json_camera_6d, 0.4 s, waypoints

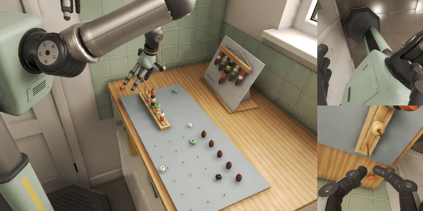R -66 -125 1112, -21 68 70, -62 46 -63, 8, tips 0 -14 145, 23 102 129, 0 12 146, -23 102 129. L -284 -300 764, -11 88 46, 23 47 -85, 126, tips 0 76 145, 23 -74 147, 0 -74 147, -23 -74 147. Camera 728, 1 -78 -63
{"right": {"position": [-0.066, -0.125, 1.112], "rotation": [0.754, 0.570, -0.326, -0.622, 0.463, -0.631], "gripper": 0.008, "thumb": [0.000, -0.014, 0.145], "index": [0.023, 0.102, 0.129], "middle": [0.000, 0.012, 0.146], "ring": [-0.023, 0.102, 0.129]}, "left": {"position": [-0.284, -0.300, 0.764], "rotation": [0.967, -0.012, 0.256, 0.231, 0.473, -0.850], "gripper": 0.126, "thumb": [0.000, 0.076, 0.145], "index": [0.023, -0.074, 0.147], "middle": [0.000, -0.074, 0.147], "ring": [-0.023, -0.074, 0.147]}}

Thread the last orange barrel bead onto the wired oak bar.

{"right": {"position": [-0.071, -0.124, 1.116], "rotation": [0.582, 0.636, -0.507, -0.802, 0.347, -0.485], "gripper": 0.037, "thumb": [0.000, -0.029, 0.145], "index": [0.023, 0.102, 0.129], "middle": [0.000, 0.028, 0.146], "ring": [-0.023, 0.103, 0.129]}, "left": {"position": [-0.284, -0.299, 0.764], "rotation": [0.967, -0.012, 0.256, 0.231, 0.473, -0.850], "gripper": 0.126, "thumb": [0.000, 0.076, 0.145], "index": [0.023, -0.074, 0.147], "middle": [0.000, -0.074, 0.147], "ring": [-0.023, -0.074, 0.147]}}
